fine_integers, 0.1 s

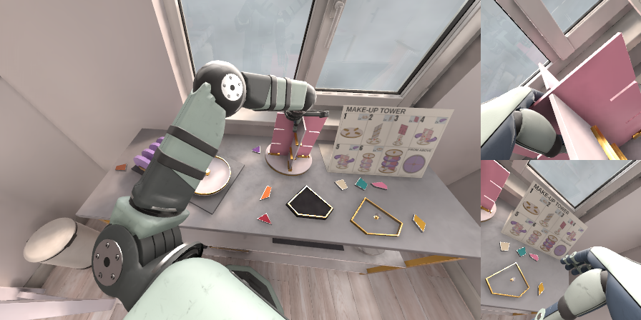R 463 -249 387, 0 0 -100, 100 0 0, 81, tips 13 -10 103, 18 89 104, 3 90 105, -11 90 102. L 679 159 205, 15 -14 -98, -86 -51 -6, 25, tips 13 -21 105, 18 -59 106, 3 -58 106, -11 -59 103. Base. Head 34 50. Camera 118 42 623, 53 36 -77, 56 -83 0
46324,-24914,38741,-22205,-22194,8,8060,1255,-1035,10329,1774,8898,10428,332,8962,10528,-1054,8989,10218,67928,15893,20471,26708,-15341,3026,2505,1250,-2094,10462,1779,-5935,10552,335,-5782,10564,-1062,-5867,10262,0,0,0,5981,8722

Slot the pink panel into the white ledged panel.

46323,-24894,38755,-22212,-22201,21,8060,1251,-1032,10330,1776,8896,10428,329,8961,10529,-1056,8987,10219,67908,16063,21491,26706,-15325,3074,2496,1272,-2103,10471,1768,-5781,10557,333,-5772,10567,-1064,-5860,10265,0,-18,-1,5981,8722
